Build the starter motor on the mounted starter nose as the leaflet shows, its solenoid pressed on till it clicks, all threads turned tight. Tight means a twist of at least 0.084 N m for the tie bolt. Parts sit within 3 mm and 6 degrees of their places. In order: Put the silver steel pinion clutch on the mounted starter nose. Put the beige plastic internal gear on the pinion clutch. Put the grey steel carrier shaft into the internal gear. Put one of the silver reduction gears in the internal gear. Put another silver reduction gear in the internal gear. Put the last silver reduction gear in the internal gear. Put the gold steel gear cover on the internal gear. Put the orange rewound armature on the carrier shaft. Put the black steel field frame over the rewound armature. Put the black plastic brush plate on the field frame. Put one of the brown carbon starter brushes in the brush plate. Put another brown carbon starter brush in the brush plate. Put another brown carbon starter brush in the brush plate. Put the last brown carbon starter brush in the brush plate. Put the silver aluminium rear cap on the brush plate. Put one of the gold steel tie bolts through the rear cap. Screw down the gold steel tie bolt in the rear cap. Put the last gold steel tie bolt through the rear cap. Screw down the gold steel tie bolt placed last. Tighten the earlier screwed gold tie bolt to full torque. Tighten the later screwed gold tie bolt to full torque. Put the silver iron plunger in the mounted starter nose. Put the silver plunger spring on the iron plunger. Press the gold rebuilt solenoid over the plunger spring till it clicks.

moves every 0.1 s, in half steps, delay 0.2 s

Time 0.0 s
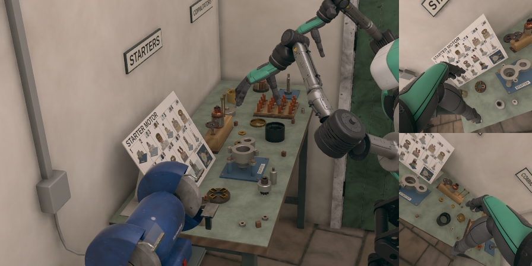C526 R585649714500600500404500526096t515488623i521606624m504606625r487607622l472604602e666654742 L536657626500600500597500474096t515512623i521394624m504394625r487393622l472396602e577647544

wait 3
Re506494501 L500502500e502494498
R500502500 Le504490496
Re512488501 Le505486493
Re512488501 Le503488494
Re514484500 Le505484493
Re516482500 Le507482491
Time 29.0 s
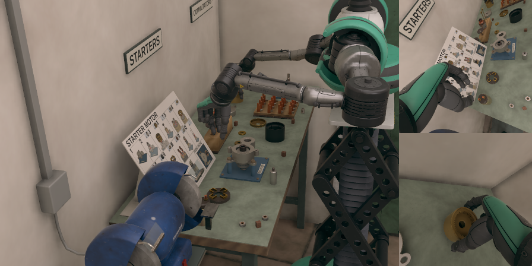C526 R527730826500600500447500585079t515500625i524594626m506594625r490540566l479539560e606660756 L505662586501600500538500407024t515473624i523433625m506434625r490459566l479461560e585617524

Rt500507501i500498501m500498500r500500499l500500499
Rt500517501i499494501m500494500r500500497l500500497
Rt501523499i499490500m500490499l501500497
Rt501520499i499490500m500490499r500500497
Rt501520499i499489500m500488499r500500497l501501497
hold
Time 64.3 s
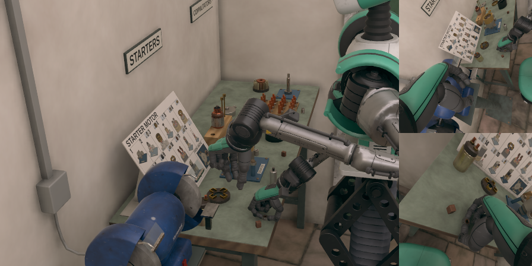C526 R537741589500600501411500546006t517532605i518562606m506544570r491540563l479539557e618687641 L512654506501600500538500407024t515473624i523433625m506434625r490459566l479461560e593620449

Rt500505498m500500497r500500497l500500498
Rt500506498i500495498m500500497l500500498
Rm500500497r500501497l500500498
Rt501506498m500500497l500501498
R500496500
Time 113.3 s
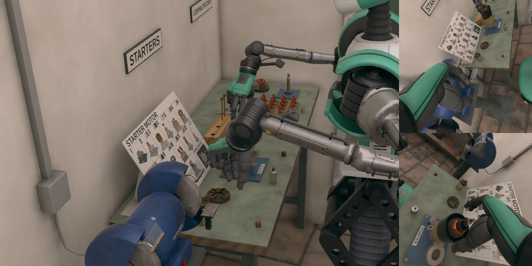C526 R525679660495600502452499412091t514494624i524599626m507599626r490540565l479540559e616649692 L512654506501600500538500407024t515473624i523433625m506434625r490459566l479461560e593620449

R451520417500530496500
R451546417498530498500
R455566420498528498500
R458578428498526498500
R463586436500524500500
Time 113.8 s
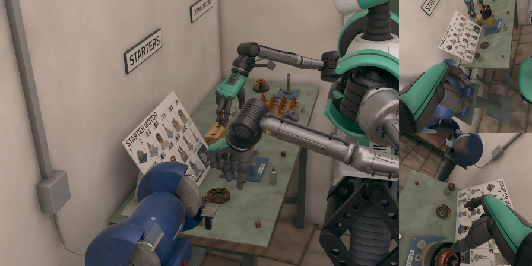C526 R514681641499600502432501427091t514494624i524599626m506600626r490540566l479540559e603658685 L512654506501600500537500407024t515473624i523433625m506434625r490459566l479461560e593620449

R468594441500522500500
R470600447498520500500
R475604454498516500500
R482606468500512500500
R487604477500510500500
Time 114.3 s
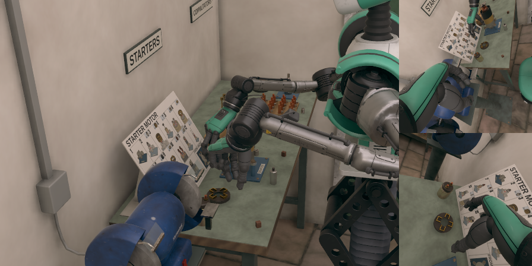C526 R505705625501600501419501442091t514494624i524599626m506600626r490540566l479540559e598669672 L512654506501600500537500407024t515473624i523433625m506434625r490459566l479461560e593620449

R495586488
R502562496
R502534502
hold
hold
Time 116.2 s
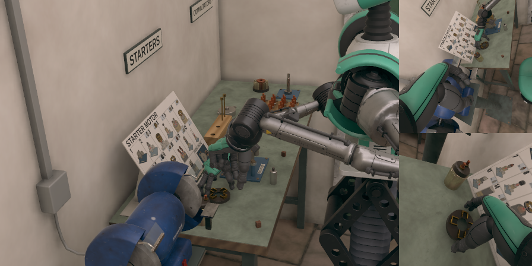C526 R502735620501600501416501446091t514494624i524599626m506600626r490540566l479540559e599675664 L512654506501600500538500407024t515473624i523433625m506434625r490459566l479461560e593620449

hold
R500500502t501503500i500498500m500498500
Rt501508500i500493500m500492500
Rt500512500i500489500m500488500
Rt500511500i500490500m500488500
R500500502t500503500i500501500m500499500
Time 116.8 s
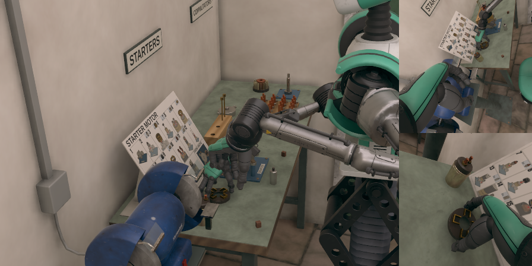C526 R502736620501600501416501446081t515499625i523594626m507596625r490540566l479540559e599675664 L512654506501600500538500407024t515473624i523433625m506434625r490459566l479461560e593620449

Rt501512501i500497501m500497500r500500498l500500499
Rt501522499i499492500m500492499r500500497l500500497
Rt501526499i499487500m499488499
Rr500500497
Rt501526498i499485500m500485499r500500497l501500498
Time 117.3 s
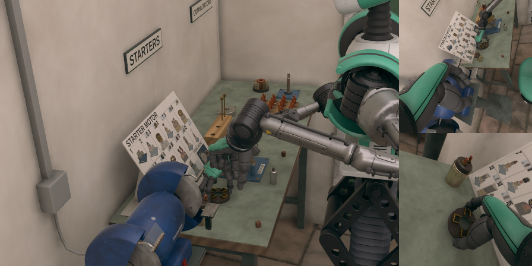C526 R502736621501600501416501446072t516505625i524591626m507592625r490540564l479540557e599675664 L512654506501600500538500407024t515473624i523433625m506434625r490459566l479461560e593620449

Rl501501498
Rm500485498r500500497l500501498
hold
Rr500501497l500500498
hold
Rl500501498
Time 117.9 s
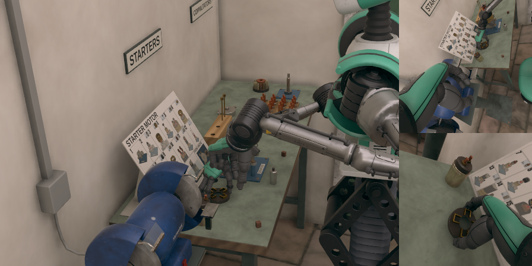C526 R502736621501600501416501446071t516505625i524591626m506591625r491541558l479541553e599675664 L512654506501600500538500407024t515473624i523433625m506434625r490459566l479461560e593620449

Rr499501499
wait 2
R500472500m500486499r500501499l500500499
R500442500
R498412502
R502396504
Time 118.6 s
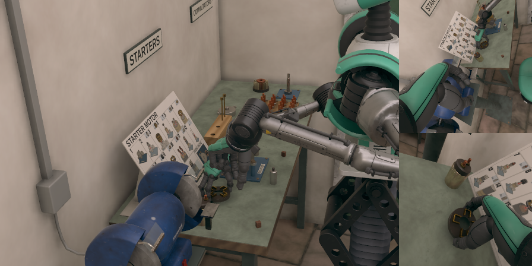C526 R502731621501600501416501446071t516505625i524591626m506591625r490542556l478542551e599674665 L512654506501600500538500407024t515473624i523433625m506434625r490459566l479461560e593620449

R505388508500496500500
R510386517500494500500t500526497r500501500
R515390529500490498500
R520394538500486498500
R528400551500482500500
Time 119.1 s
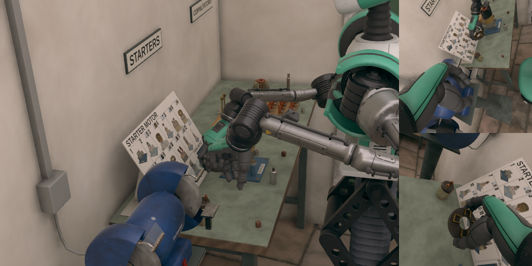C526 R504702624501600501418501443071t515505625i524590626m506591625r490543556l478542551e598668673 L512654506501600500537500407024t515473624i523433625m506434625r490459566l479461560e593620449

R535410563500478500500
R542424574498472498500
R547436583498468498500
R550452593500466498500
R553468597500466498500
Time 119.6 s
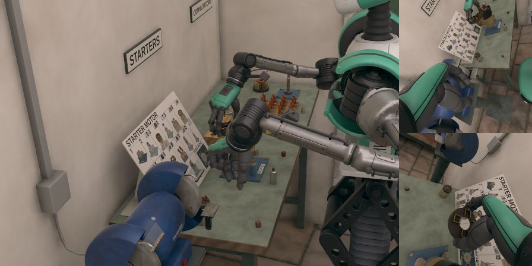C526 R514680641500600500432501427071t515505624i524590626m506591625r490543556l478542551e603656686 L512654506501600500537500407024t515473624i523433625m506434625r490459566l479461560e593620449

R550486591500468498500
R543500578500472500500
R528516551498482500500
R513526523500492498500
R503522506
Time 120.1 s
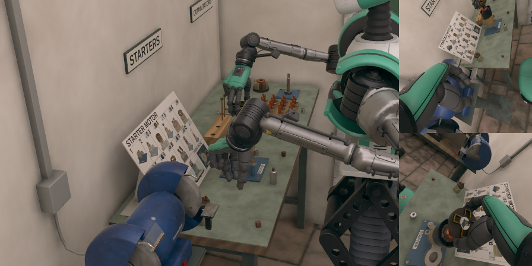C526 R525677662500600500453500412071t515505624i524590626m506591625r490543556l478542551e613649692 L512654507501600500538500407024t515473624i523433625m506434625r490459566l479461560e593620449

hold
hold
hold
R500512502500502502500
R502526500500502504500
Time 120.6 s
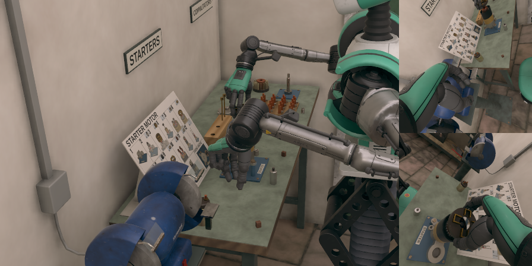C526 R525680662501600500454501411071t515505624i524590626m506591625r490543556l478542551e614650692 L512654506501600500538500407024t515473624i523433625m506434625r490459566l479461560e593620449

R502536500
R500534500500500502500
R500528500
R500520500
hold
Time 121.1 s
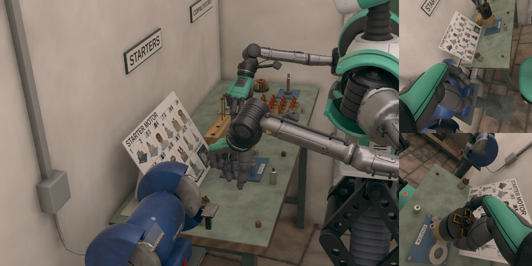C526 R526688662499600500453500412071t515505624i524590626m506591625r490543556l478542551e616652691 L512654506501600500538500407024t515473624i523433625m506434625r490459566l479461560e593620449

R500502500
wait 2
Rt500513500i499493500m501493499
Rt499500500i500499500m500499500
Rt500499500i500501500m500501500
Rt500499500i500502500m500502500
Rt500499500i500503500m500503500
Rt500498500i500503500m500503500
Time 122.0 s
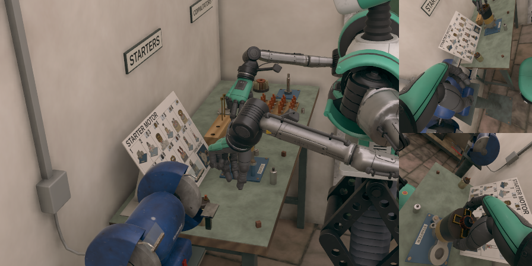C526 R526689662499600501453500412076t515502624i524593626m506593625r490543556l478542551e616652690 L512654506501600500538500407024t515473624i523433625m506434625r490459566l479461560e593620449

R500500500t500497500
Rt500496500i500501500m500501500r500499502l500499501
Rt501498500r500497503l500499504
Rr500497504l500499503
Rr500499506l501499505
Rr500500505
Rr500499503l500500503
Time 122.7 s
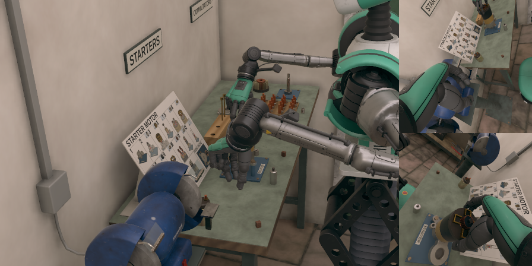C526 R526689662499600500453500412082t515498624i524595626m506595625r490540561l478540555e616652690 L512654506501600500538500407024t515473624i523433625m506434625r490459566l479461560e593620449

R500492500r500500502l500500502
R500480500r500500502l500500502
R500470500l501499502
R500466500
R500474500
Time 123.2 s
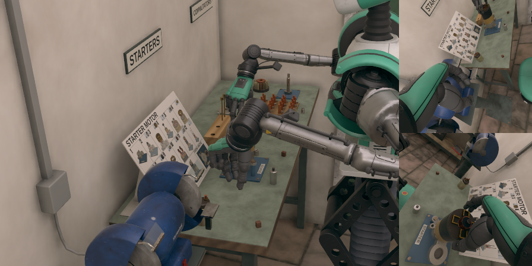C526 R526686662499600501453500412082t515498624i524595626m506595625r490540565l478539559e616651691 L512654506501600500538500407024t515473624i523433625m506434625r490459566l479461560e593620449

R500486500
hold
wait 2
Rm500499500
Rt500498500i498504500m499486498
Rt500494500i495508500m499461482
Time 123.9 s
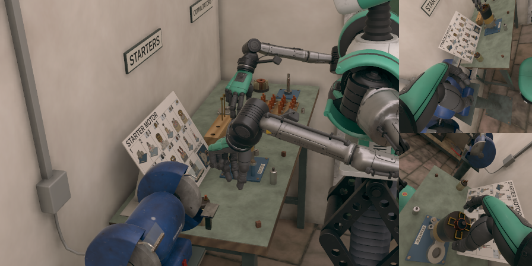C526 R526682662499600501453500412082t515498624i524595626m506595625r490540566l479539559e615650691 L512654506501600500538500407024t515473624i523433625m506434625r490459566l479461560e593620449

Rt500491499i492509498m499455463
Rt500492499i493507498m500465458
Rt500495499i498503499m501485470
Ri499501500m501496488
Ri499500500m501498493
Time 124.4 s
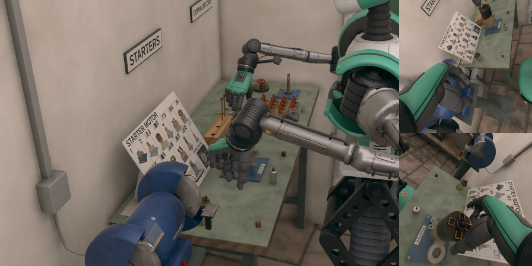C526 R526682662499600501453500412072t515488623i516606624m505544582r490540566l479539559e615650691 L512654506501600500538500407024t515473624i523433625m506434625r490459566l479461560e593620449

Rm500500495
R506492499t500505501i499490501
R514480499t500511502i500488502
R534478498500502500500t500511501i500489501
R560492500500504500500t500513500i500490500
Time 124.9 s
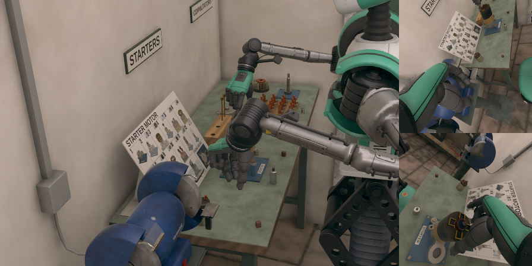C526 R527681662499600500453500412063t515493624i515597625m506544574r490540566l479539559e616649692 L512654506501600500538500407024t515473624i523433625m506434625r490459566l479461560e593620449

R573510502500506498500t500510500i500488500
R569522509500506498500t500511500i500488500e580438514
R562528511t500512500i500488500e569450505
R558538518498504498500t500510500i500488500e563494485
R561552528498504498500t500510500i500488500e567532467
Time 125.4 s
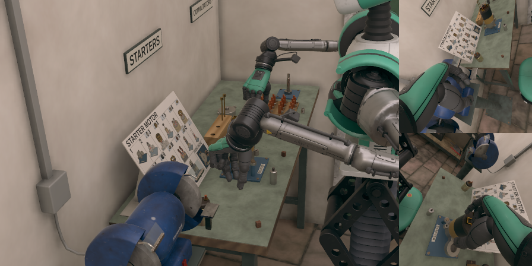C526 R543683664499600501449500414037t515510625i515580625m506544574r490540566l479539559e635637695 L512654506501600500537500407024t515473624i523433625m506434625r490459566l479461560e593620449

R561560540500506498500t500509500i500489500
R557566548502506498500t500509500i500495500
R548570551502506498500t500503500
R540572554t501515496i502482495m500500499r500500499l500500499
R532574555500504498500t500502500i500498500m501500500r500500501l500500501
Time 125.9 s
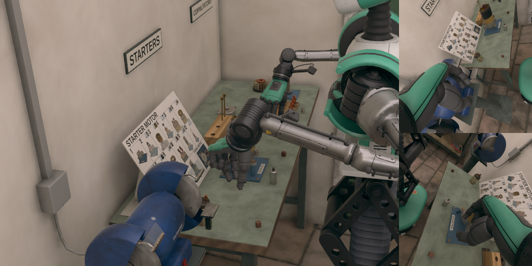C526 R558699674500600500445500416017t515523625i515568626m506543574r490540566l479539559e650646686 L512654506501600500538500407024t515473624i523433625m506434625r490459566l479461560e593620449

R524578552500504498500t500507499i500494499m501500500r499500500l500501500
R517580544t502520493i503484493m500500498r500501498l500501498e492510499
R512580535502502500500t499499501i499504501m499500500r500501500l501500500
R509568523t499494502r500500501l500499501
R503550510
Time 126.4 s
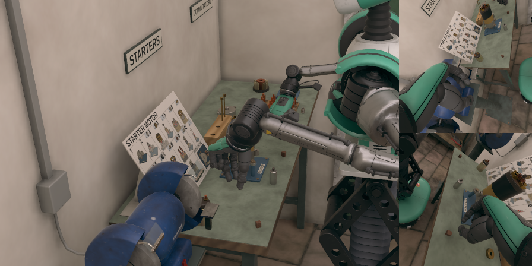C526 R564719686501600499443500418000t516539621i517552622m506543573r490541564l479540558e650650683 L512654506501600500538500407024t515473624i523433625m506434625r490459566l479461560e593620449

R500528502i499506501
R500512500
hold
hold
R500502498
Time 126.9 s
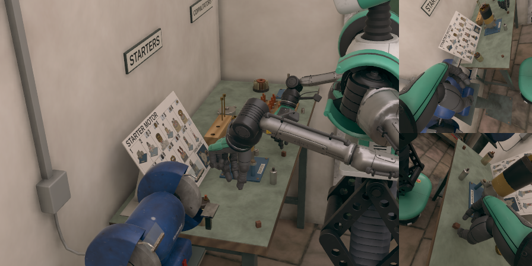C526 R564727688501600500443500418011t515528625i515565625m506544574r490540566l478539560e649653682 L512654506501600500538500407024t515473624i523433625m506434625r490459566l479461560e593620449

R500518498
R500534498
R500534500500500498500
R498526500
R500514500500500500500
hold
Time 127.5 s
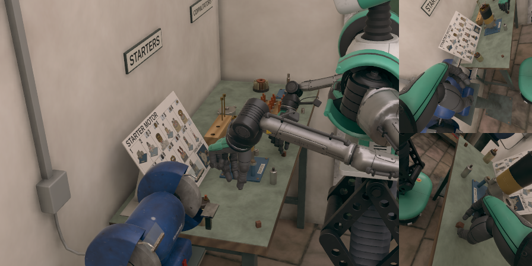C526 R565733687502600500443501418012t515528625i515565625m506544574r490540566l478539560e647656681 L512654506501600500538500407024t515473624i523433625m506434625r490459566l479461560e593620449

hold
hold
Rt500504500i500497500
R498500502t500506500i500495500
R498500502500502500500t500506500
Rt500506500i500495500
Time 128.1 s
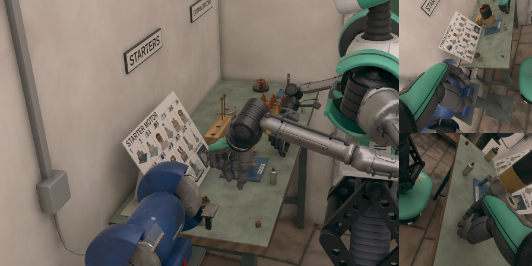C526 R564734687501600500443501418009t515530625i515564625m506544574r490540566l478539560e647656681 L512654506501600500538500407024t515473624i523433625m506434625r490459566l479461560e593620449

Rt500505500i501495500
Rt500505500i501495500
R500496500t501504499i501496499l500500499
R500476500t501508497i501492497m500500498r500500497l501501498
R500452498t501509496i501491496m500500497l501500497
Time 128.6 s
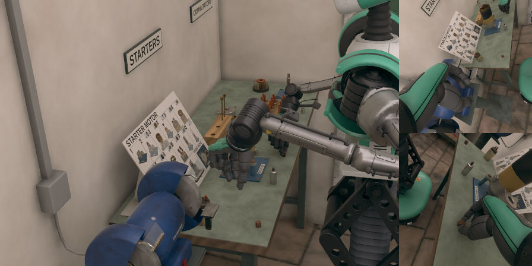C526 R564734688501600500442501418001t515535625i516559626m506544574r490540566l478539560e647656681 L512654506501600500538500407024t515473624i523433625m506434625r490459566l479461560e593620449

R493428495500498500500t501511497i502490497r500500497l501501497
R487410489500496500500t501511497m500500497r500500497
R478402482500494500500m500500497r500500497l501500498
R471404477500492500500i501490497m500500497r500500497l500500498e491466525
R465408474500490500500
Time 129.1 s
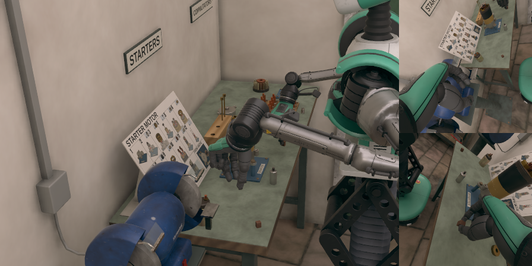C526 R562717686501600500444501417000t515536625i517558626m506544570r490540562l479540556e649649684 L512654506501600500538500407024t515473624i523433625m506434625r490459566l479461560e593620449

R460410468498488498500m500500497r500501497l500500498
R452412463498488500500
R449418459498488500500m500500497r500501497l500501498
R447426459500486500500
R447432459500486500500m500500497r500501498l500501498e438484523
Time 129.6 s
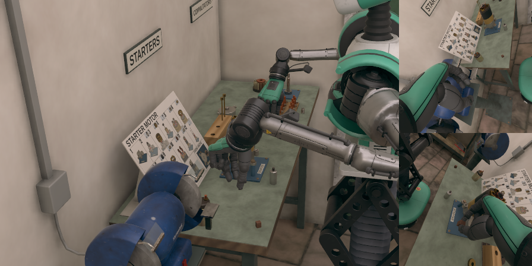C526 R552693678501600500452501412000t515536625i516558626m506544566r490541558l479540553e641640692 L512654506501600500538500407024t515473624i523433625m506434625r490459566l479461560e593620449

R443436456498486500500e428528506
R436440451498484502500e413552493
R439454452498484502500t502510497m500501499r499502499l500501499
R445470458500486502500
R465498472
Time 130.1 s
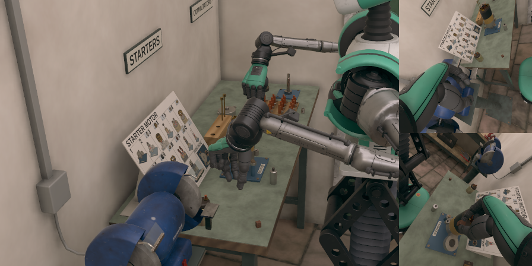C526 R537676666501600500464501407000t515536625i516558626m506544563r490542556l478541551e620645694 L512654506500600500537500407024t515473624i523433625m506434625r490459566l479461560e593620449

R485520488
R498520498
R500508502498498502500
hold
R500500500500500500500
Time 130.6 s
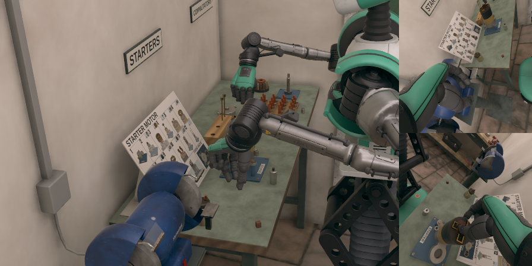C526 R531677661501600500469501405000t515536625i516558626m506545563r490543556l478542551e614649692 L512654506501600500537500407024t515473624i523433625m506434625r490459566l479461560e593620449

hold
hold
R500514500496500502500
R500526500494502503500
R500528500496502502500
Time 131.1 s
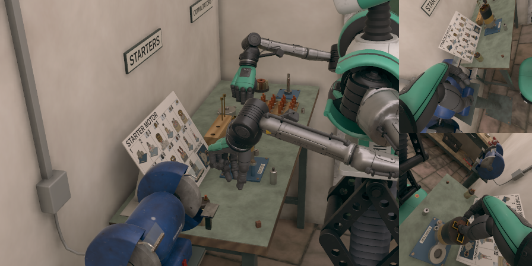C526 R530678661500600500469500405000t515536625i516558626m506545563r490543556l478542551e615649692 L512654506501600500538500407024t515473624i523433625m506434625r490459566l479461560e593620449

R500522500
R500512500
R500504500
hold
hold
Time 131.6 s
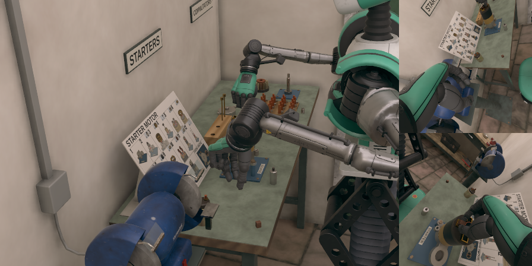C526 R530683661499600498469497405000t515536625i516558626m506545563r490543556l478542551e616651691 L512654506501600500538500407024t515473624i523433625m506434625r490459566l479461560e593620449

Rt501505499i500495499
Rt500499500i500499500
Ri500501500
Rt500498500i500502500
Rt500498500
Rt500497500i500503500
R500500500t500496499i499503499m500499504r500498504l501499503
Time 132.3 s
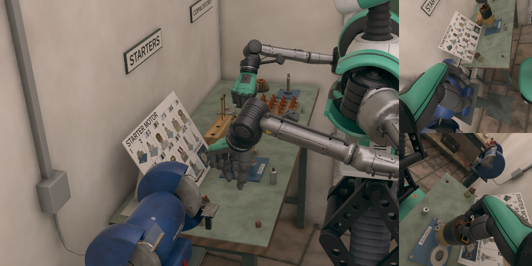C526 R530683661499600498469497405004t515534625i516561626m506545563r490543556l478542551e616651691 L512654506501600500538500407024t515473624i523433625m506434625r490459566l479461560e593620449

Rt500498499r500499504l500499503
Rt500499500m500499508r500498507l501498506
Rm500500505r500500504l500499503
Ri500499500m500500504r500500504
Ri500499500m500500502r500500502l500500502
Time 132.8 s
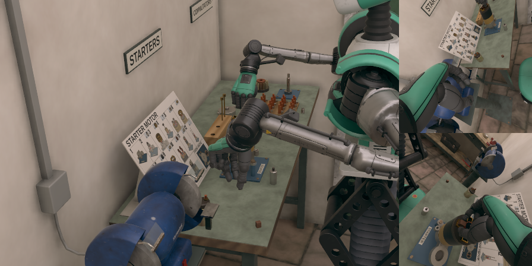C526 R530684661499600498469497405008t515531625i515564625m506543570r490541562l478540556e617651691 L512654506501600500537500407024t515473624i523433625m506434625r490459566l479461560e593620449

Rm500500502r500500502
Rm500500502r500500502
Rm500500502l501500502
R500486500t500498500i500502500m500500502r500499501
R500464498
R500450484500496500500r500499501l500499501
R500450460500490500500
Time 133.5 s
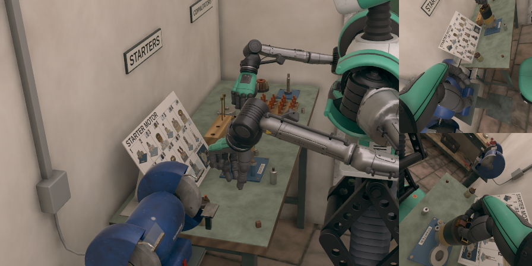C526 R530682661499600498469497405009t515530625i516564625m506543574r490541565l479540559e616650692 L512654506501600500538500407024t515473624i523433625m506434625r490459566l479461560e593620449

R500466430500484498500
R500490405500480498500
R499512396502476500500
R501526393502476500500
R501534395500476500500
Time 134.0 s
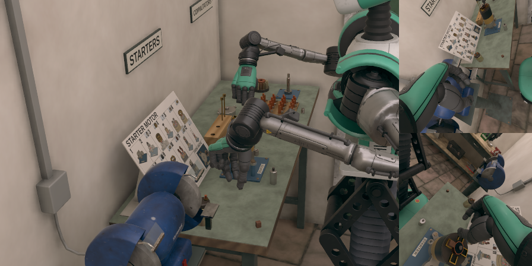C526 R530674645500600498481498402011t515529625i516565625m506544574r490540566l478539560e606653688 L512654506501600500538500407024t515473624i523433625m506434625r490459566l479461560e593620449

R501540397500476500500
R501546399500478500500
R501550401500478500500
R500554405500478500500
R500558407500480500500
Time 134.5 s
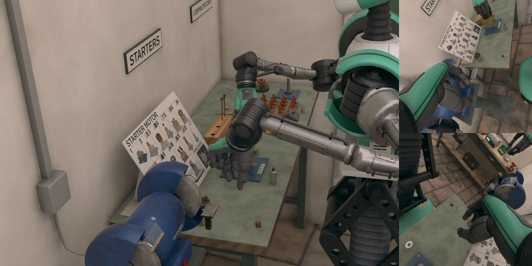C526 R531684617501600500503500400011t515529625i516565625m506544574r490540566l478539560e594662678 L512654506501600500537500407024t515473624i523433625m506434625r490459566l479461560e593620449

R501564411500482500500
R501568413500480500500
R501572419500482502500
R502578425500484502500
R501584436500486500500
